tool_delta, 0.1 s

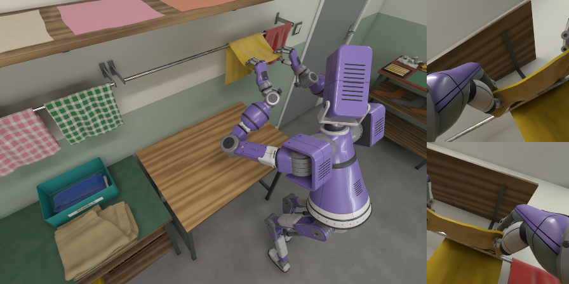R 345 523 1086, -83 8 55, -5 -100 7, 0, tips 17 47 121, 23 57 126, 3 53 123, -12 50 122. L 201 522 986, -50 8 86, 4 100 -7, 0, tips 15 -41 124, 22 -51 126, 4 -48 125, -13 -47 122. Base. Camera 1052, 2 75 66, 100 -2 0

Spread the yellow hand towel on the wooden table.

R501501497500500500500t503527484i496478489m501492496 L500499497500500500500t505463479i496525487m501512493r500500500 B454500501
